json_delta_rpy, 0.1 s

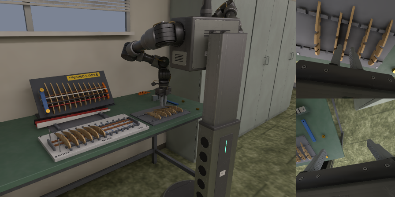R 492 -387 1138, 0 0 -100, 13 -99 0, 110. L 297 96 898, 0 0 -100, 15 -99 0, 21. Base. Camera -877 934 1383, 82 -50 -29, -52 -85 0

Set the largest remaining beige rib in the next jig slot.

{"left": {"position": {"x": 0.1, "y": 0.1, "z": -1.1}}}
